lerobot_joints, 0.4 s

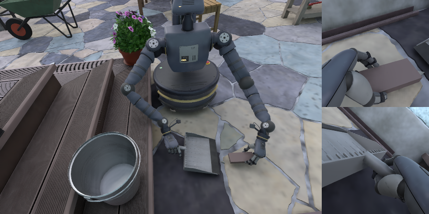R joints 56 39 -100 84 -18 -30 101, 606 -149 51, 34 12 -93, 88 30 36, 0, tips 30 77 89, 21 87 125, 6 36 69, -9 33 63, -20 30 63. L joints 41 26 -29 41 84 -45 -24, 677 265 61, 0 -52 -86, -99 10 -6, 54, tips 14 -12 124, 24 -81 125, 7 -81 126, -10 -43 56, -22 -41 51. Torso joints 20. Camera 1134 -191 1044, -69 -3 -72, 5 99 -9
{"right_j1.pos": 56.2, "right_j2.pos": 39.4, "right_j3.pos": -100.1, "right_j4.pos": 84.1, "right_j5.pos": -18.1, "right_j6.pos": -30.3, "right_j7.pos": 101.2, "right_grip.pos": 0, "right_thumb_x.pos": 29.7, "right_thumb_y.pos": 76.9, "right_thumb_z.pos": 89.0, "right_index_x.pos": 21.2, "right_index_y.pos": 86.7, "right_index_z.pos": 125.1, "right_middle_x.pos": 5.5, "right_middle_y.pos": 35.9, "right_middle_z.pos": 68.9, "right_ring_x.pos": -9.3, "right_ring_y.pos": 32.5, "right_ring_z.pos": 62.9, "right_little_x.pos": -19.9, "right_little_y.pos": 30.5, "right_little_z.pos": 63.2, "left_j1.pos": 40.8, "left_j2.pos": 26.1, "left_j3.pos": -28.6, "left_j4.pos": 40.9, "left_j5.pos": 84.5, "left_j6.pos": -44.7, "left_j7.pos": -23.8, "left_grip.pos": 56, "left_thumb_x.pos": 14.3, "left_thumb_y.pos": -11.9, "left_thumb_z.pos": 124.4, "left_index_x.pos": 23.8, "left_index_y.pos": -81.2, "left_index_z.pos": 125.4, "left_middle_x.pos": 7.2, "left_middle_y.pos": -80.6, "left_middle_z.pos": 125.6, "left_ring_x.pos": -9.8, "left_ring_y.pos": -42.7, "left_ring_z.pos": 56.1, "left_little_x.pos": -21.7, "left_little_y.pos": -41.3, "left_little_z.pos": 50.9, "t1.pos": 20.2}

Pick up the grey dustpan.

{"right_j1.pos": 48.8, "right_j2.pos": 37.6, "right_j3.pos": -93.3, "right_j4.pos": 78.4, "right_j5.pos": -30.7, "right_j6.pos": -26.6, "right_j7.pos": 107.7, "right_grip.pos": 0, "right_thumb_x.pos": 30.2, "right_thumb_y.pos": 78.3, "right_thumb_z.pos": 86.8, "right_index_x.pos": 21.2, "right_index_y.pos": 86.7, "right_index_z.pos": 125.1, "right_middle_x.pos": 5.5, "right_middle_y.pos": 36.2, "right_middle_z.pos": 68.1, "right_ring_x.pos": -9.4, "right_ring_y.pos": 34.3, "right_ring_z.pos": 59.5, "right_little_x.pos": -19.3, "right_little_y.pos": 30.7, "right_little_z.pos": 63.2, "left_j1.pos": 41.6, "left_j2.pos": 23.3, "left_j3.pos": -26.9, "left_j4.pos": 34.4, "left_j5.pos": 86.7, "left_j6.pos": -44.2, "left_j7.pos": -30.1, "left_grip.pos": 41, "left_thumb_x.pos": 18.8, "left_thumb_y.pos": -47.9, "left_thumb_z.pos": 115.4, "left_index_x.pos": 22.7, "left_index_y.pos": -62.0, "left_index_z.pos": 122.3, "left_middle_x.pos": 6.7, "left_middle_y.pos": -62.6, "left_middle_z.pos": 121.2, "left_ring_x.pos": -9.9, "left_ring_y.pos": -43.0, "left_ring_z.pos": 56.0, "left_little_x.pos": -21.3, "left_little_y.pos": -41.3, "left_little_z.pos": 50.9, "t1.pos": 20.4}
